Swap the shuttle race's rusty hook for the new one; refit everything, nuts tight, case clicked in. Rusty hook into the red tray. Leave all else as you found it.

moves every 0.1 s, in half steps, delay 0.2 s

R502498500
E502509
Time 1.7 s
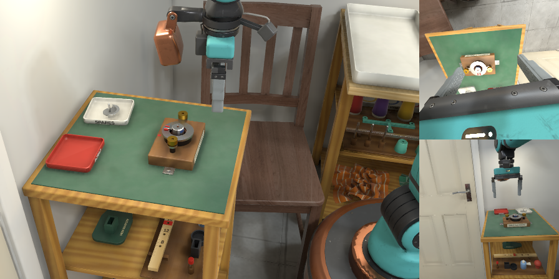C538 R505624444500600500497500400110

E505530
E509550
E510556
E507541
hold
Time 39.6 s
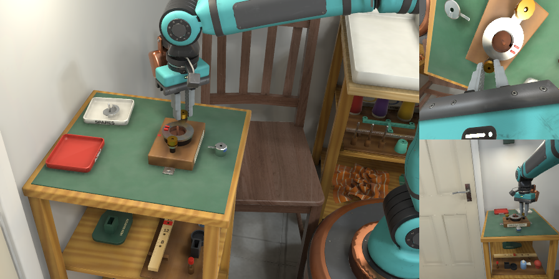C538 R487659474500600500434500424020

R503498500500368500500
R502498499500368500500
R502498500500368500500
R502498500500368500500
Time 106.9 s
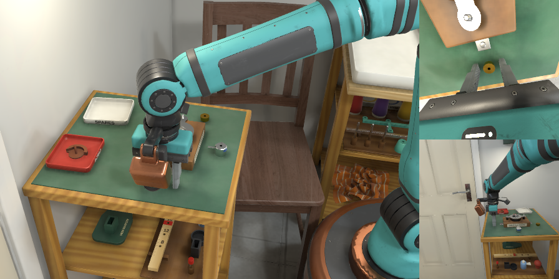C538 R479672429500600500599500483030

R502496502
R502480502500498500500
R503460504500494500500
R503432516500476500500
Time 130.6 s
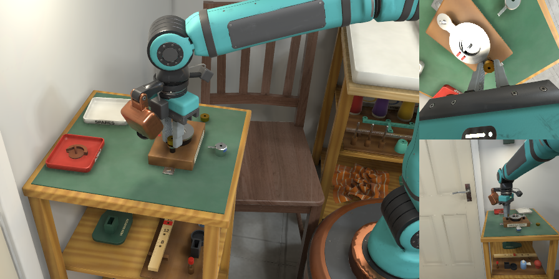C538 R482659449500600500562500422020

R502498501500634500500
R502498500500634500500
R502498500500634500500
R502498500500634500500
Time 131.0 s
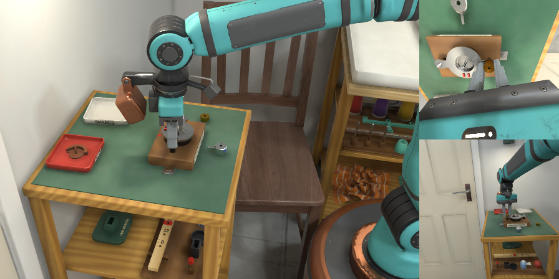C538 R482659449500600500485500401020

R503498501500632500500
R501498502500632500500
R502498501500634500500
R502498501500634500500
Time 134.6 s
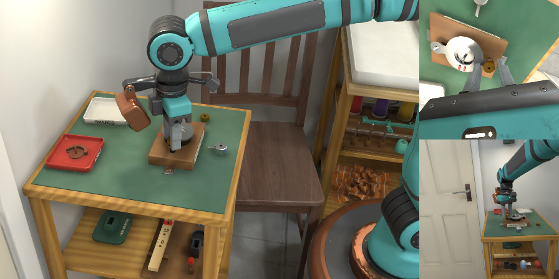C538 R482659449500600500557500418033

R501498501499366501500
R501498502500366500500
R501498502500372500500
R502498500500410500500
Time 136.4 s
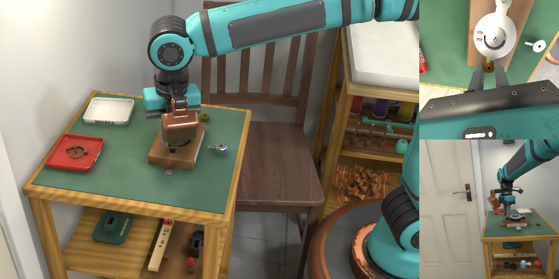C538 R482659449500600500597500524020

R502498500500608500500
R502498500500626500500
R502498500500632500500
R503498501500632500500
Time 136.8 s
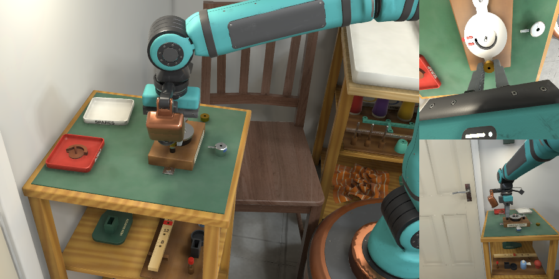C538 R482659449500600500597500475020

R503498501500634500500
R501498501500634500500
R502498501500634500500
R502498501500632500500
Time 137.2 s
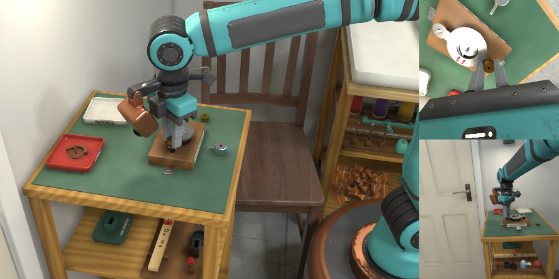C538 R482659449500600500548500412020

R502498500500632500500
R502498500500634500500
R502498500500634500500
R502498499500634500500
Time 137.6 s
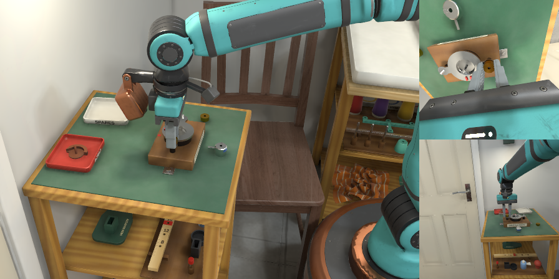C538 R482659449500600500470500405020

R501498502500632500500
R501498501500632500500
R502498501500630500500
R502498501500620500500
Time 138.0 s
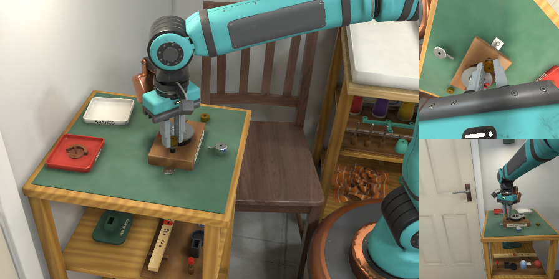C538 R482659449500600500410500457020

R502498500500606500500
R502498500500586500500
R502498500500568500500
R502498499500542500500
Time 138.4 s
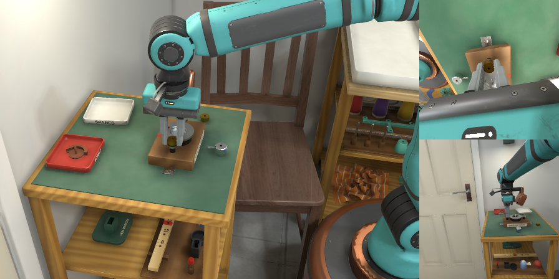C538 R482659449500600500403500525020

R503498501500522500500
hold
hold
hold
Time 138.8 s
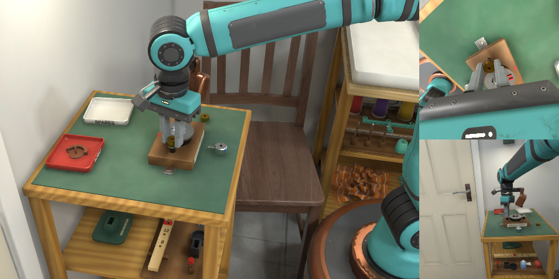C538 R482659449500600500411500546022

R503498501500520500500
R503498501500536500500
R503498501500548500500
R501498502500546500500
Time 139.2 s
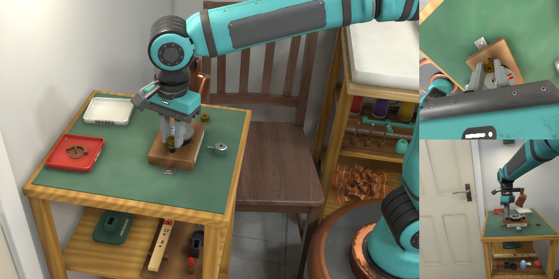C538 R482659449500600500416500554022

R500498500500532500500
hold
hold
hold
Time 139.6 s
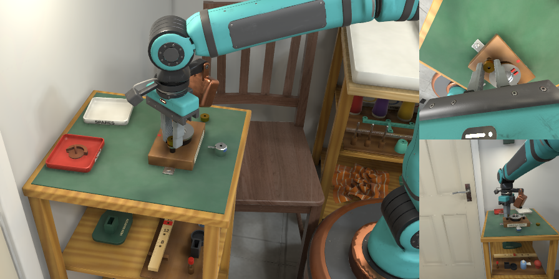C538 R482659449500600500429500571021

R501498501500518500500
R501498501500534500500
R501498501500546500500
R500498500500544500500
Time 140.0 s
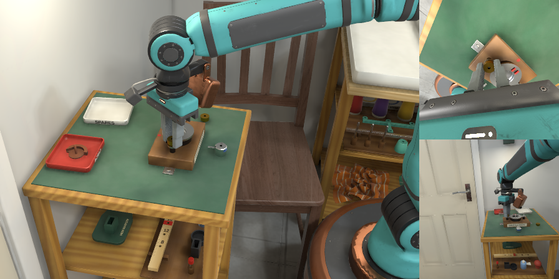C538 R482659449500600500436500577021

R500498500500530500500
hold
hold
hold
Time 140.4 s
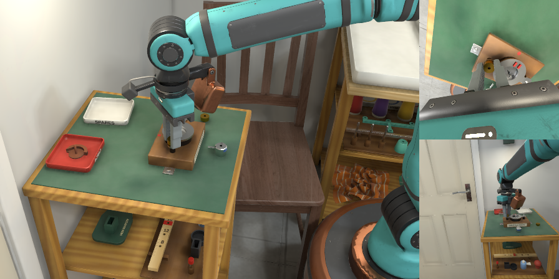C538 R482660449500600500451500587021

R502496501500504500519
hold
hold
hold
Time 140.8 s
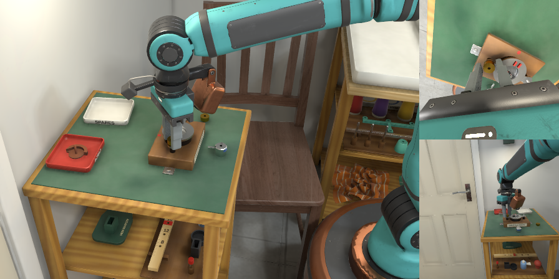C538 R482659449500600500453500588039

hold
R504484505500494500500
R506468510500484500500
R511450522499462502500
R517446535499440502500
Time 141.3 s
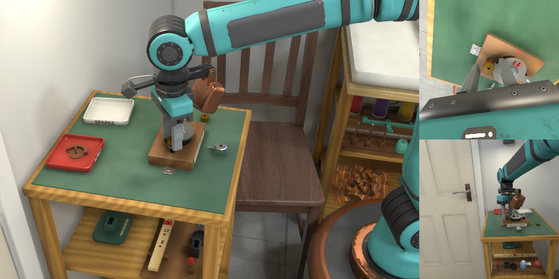C538 R482658449500600500452500588039

R522460547500418500500
R524476556500404500500
R526492559500396500500
R527496559500394500500
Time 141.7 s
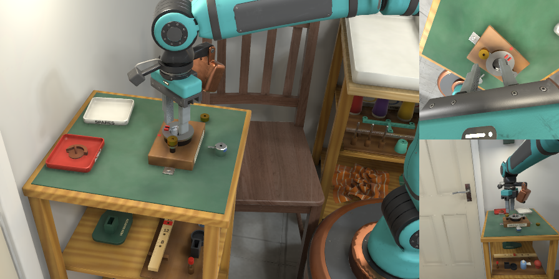C538 R485650456500600500423500564039

R529498559500394500500
R528498560502394499500
R528498559500394502500
R528498559500394502500
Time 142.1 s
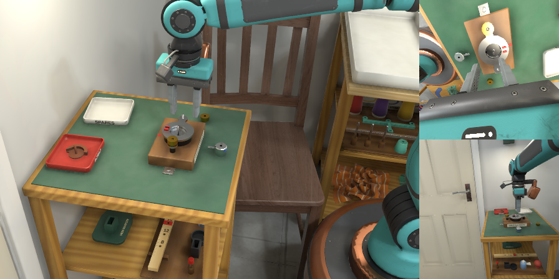C538 R490650467501600499400501496039

R527500559500394500500
R527504559502394501500
R526520559502394501500
R527538558502396501500
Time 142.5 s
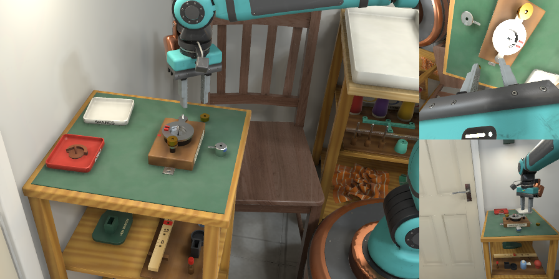C538 R494650477500600499418500443039

R525558553500408500500
R521568541500424500500
R514560527500448500500
R509544514500470500500
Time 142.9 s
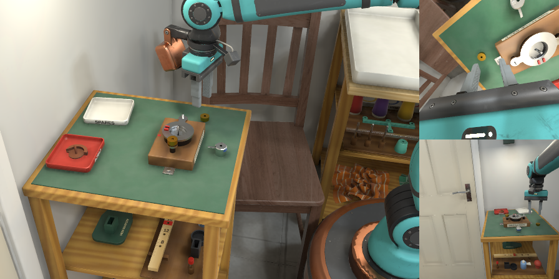C538 R498658487500600500465500406039

R506524507
hold
hold
hold
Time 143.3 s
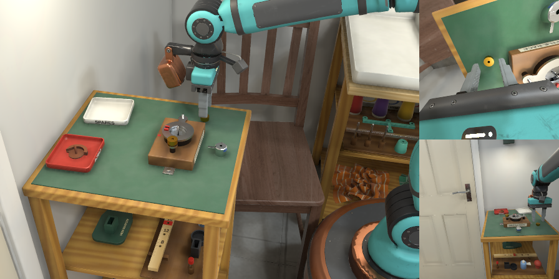C538 R499666489501600500483500402039

hold
hold
hold
R502498498
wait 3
R502510500
R502522500500498502500
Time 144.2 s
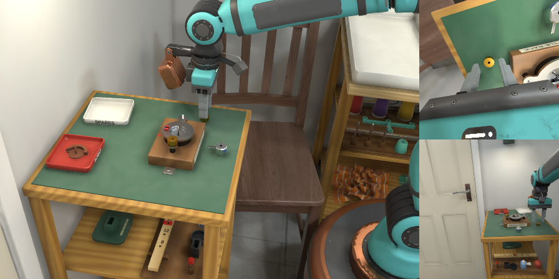C538 R499666489501600500482500402039

R502530500
R502528500
R500518500
hold
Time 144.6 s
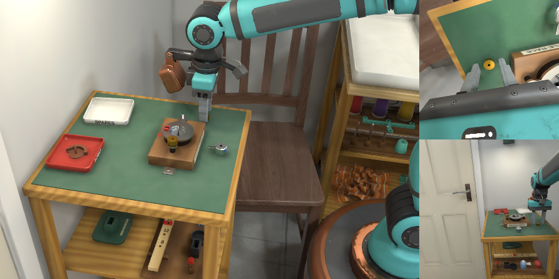C538 R499670489500600500483500401039

hold
hold
R502498498500500500460
hold
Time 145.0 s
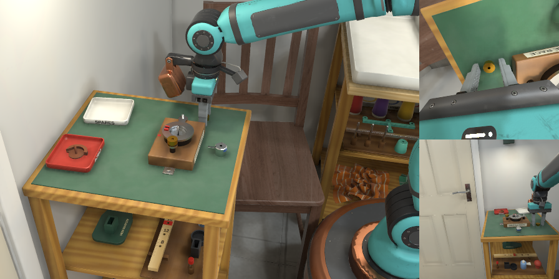C538 R499672489500600500483500401039

hold
hold
R502494500
R502480498500494500500
R499462496500484500500
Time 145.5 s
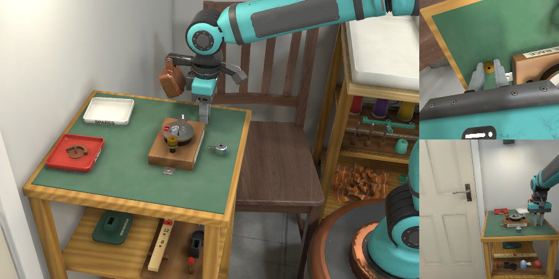C538 R499672489500600500483500401020

R494436491500460500500
R490418485500434500500
R487410481500412500500
R485414477500398500500
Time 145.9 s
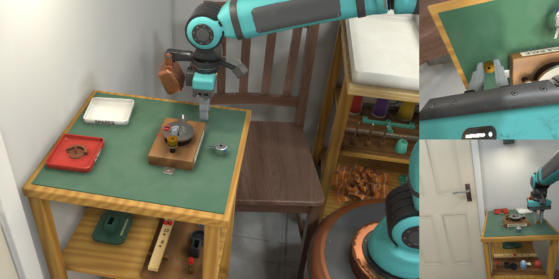C538 R499665488500600500498500400020

R484436477500392500500
R483460477500390500500
R483482477500390500500
R483492476500390500500
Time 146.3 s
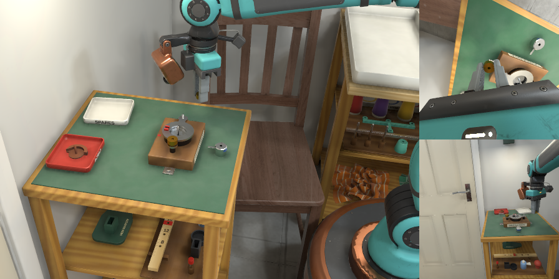C538 R495651484500600500563500422020

R483496475500390500500
R484498477500390500500
R482498477499390498500
R483498477500392498500
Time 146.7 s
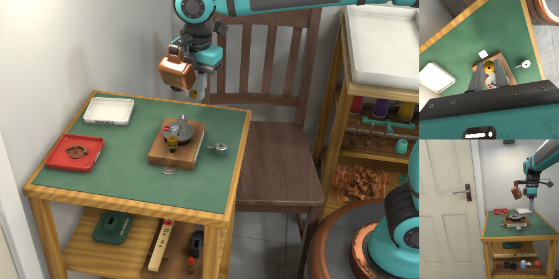C538 R492650480500600501595500470020

R483498477500392500500
R485500476498394500500
R487506480498404499500
R488516483500420500500
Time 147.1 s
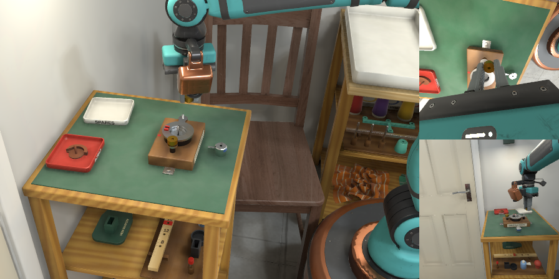C538 R489650476500600500590500543020

R491526489500444500500
R497528492500468500500
R500520497500486500500
hold
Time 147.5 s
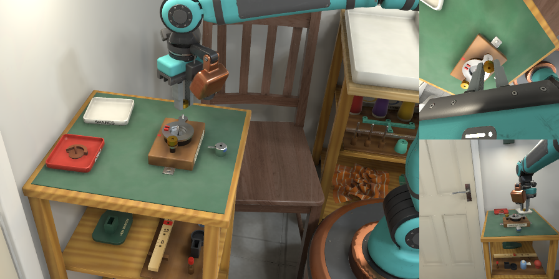C538 R487654474500600500567500574020

R503500500
hold
hold
R500504500
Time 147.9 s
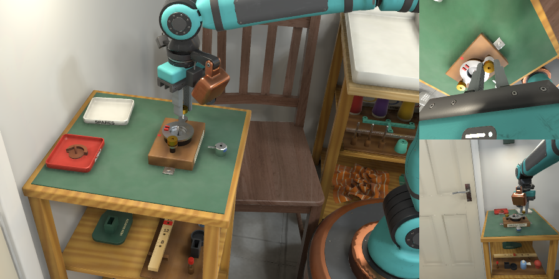C538 R487656473500600500565500576020

R500512500
R500518500
R503516500500502500500
R503510500500520500500
R502504499500544500500
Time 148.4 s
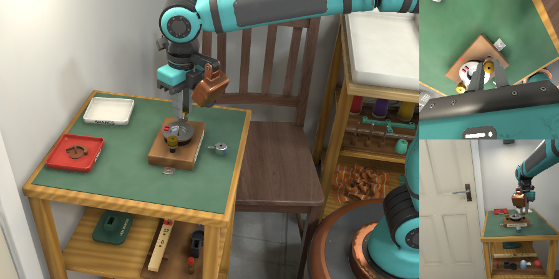C538 R486658473500600500565500576020

R501502499500578500500
R501502499500608500500
R503502500500626500500
R503502499500634500500
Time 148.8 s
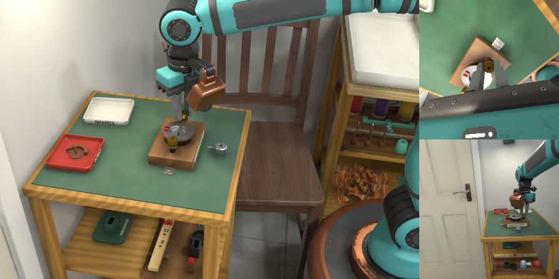C538 R487659474500600500590500544020

R502502499500634500500
R502502498500634500500
R502502500500634500500
R502502499500634500500
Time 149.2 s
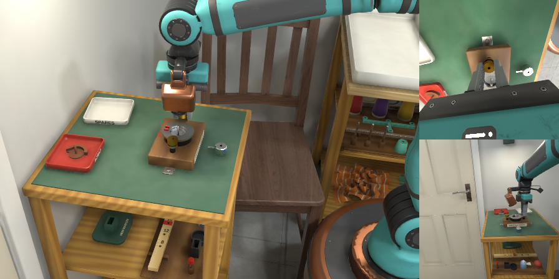C538 R487659474500600500597500475020

R502502499500636500500
R503502500501636501500
R503502500502634501500
R503502499500634500500
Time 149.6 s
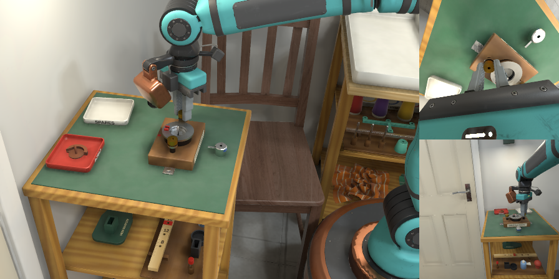C538 R486659474500600500539500408020

R502502498500634500500
R502502498500634500500
R502502500500634500500
R504502498500634500500
